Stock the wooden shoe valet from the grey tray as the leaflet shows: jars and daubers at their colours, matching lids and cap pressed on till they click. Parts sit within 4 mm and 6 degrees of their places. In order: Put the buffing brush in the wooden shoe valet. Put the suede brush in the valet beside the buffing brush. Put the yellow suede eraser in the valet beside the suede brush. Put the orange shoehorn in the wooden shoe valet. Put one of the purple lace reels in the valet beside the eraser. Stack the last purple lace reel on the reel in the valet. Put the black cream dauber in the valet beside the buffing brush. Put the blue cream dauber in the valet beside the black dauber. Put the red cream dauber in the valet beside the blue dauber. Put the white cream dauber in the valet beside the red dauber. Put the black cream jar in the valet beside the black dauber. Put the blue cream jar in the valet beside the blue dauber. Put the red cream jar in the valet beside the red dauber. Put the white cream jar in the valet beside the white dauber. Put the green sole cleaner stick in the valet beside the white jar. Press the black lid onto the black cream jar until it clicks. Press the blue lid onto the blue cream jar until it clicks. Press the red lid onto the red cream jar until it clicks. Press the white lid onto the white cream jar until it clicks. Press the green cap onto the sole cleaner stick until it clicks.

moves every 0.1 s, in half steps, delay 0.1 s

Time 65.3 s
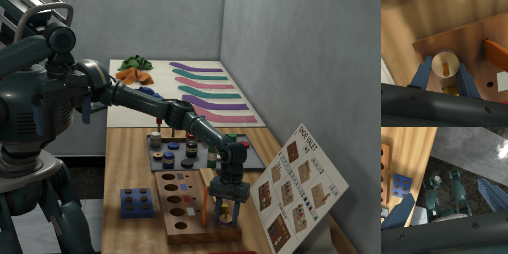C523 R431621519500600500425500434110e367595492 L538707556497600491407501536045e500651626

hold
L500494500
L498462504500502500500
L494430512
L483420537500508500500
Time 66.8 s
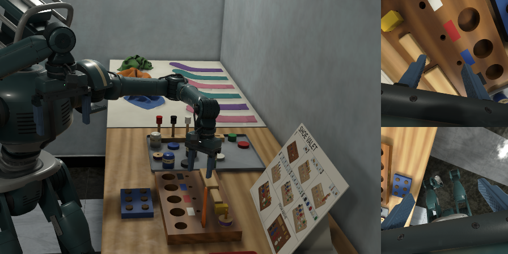C523 R431621519500600500425500434110e367595492 L517690600494599490422502562062e494642676

L453506601498520504500
L451506600500520503500
L451506600500520503500
L453506599500520503500e418448567
L453506599500520503500e414452558
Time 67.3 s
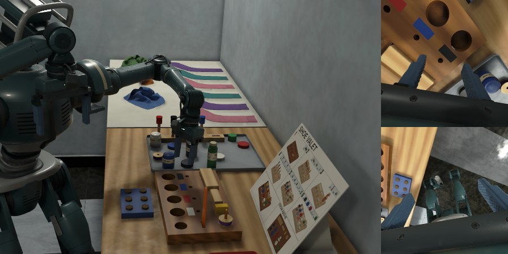C523 R431621519500600500425500434110e367595492 L505692626491599490434502575062e476630699

L453506599500520503500e407454553
L451506600500520503500e403456543
L453508599500518503500e405458532
L453512599500518503500e404462525
L455522597500520503500e413470519
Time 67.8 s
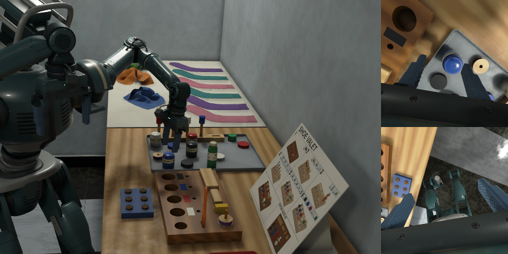C523 R431621519500600500425500434110e367596492 L492694653488599491449501586062e451618712

L457532591500518503500e427480511
L468548568501514502500
L480556544501510502500
L491538521
hold
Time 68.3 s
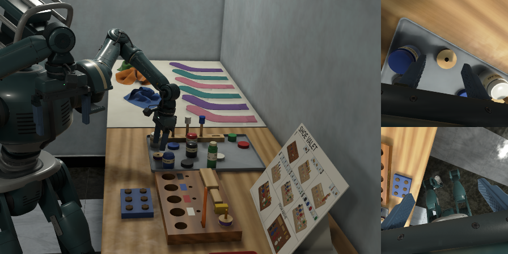C523 R431621519500600500425500434110e367596492 L482704673485599493462501592062e436613715

hold
L500500500
L500502500
L500514500
L502526499
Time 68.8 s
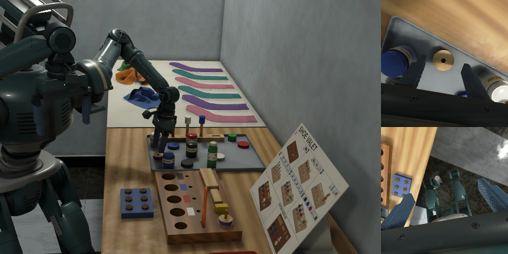C523 R431621519500600500425500434110e367596492 L482706674485599493462501593062e437613715

L502534499
L500534500
L500532500
L500526500
L500514500500500497500
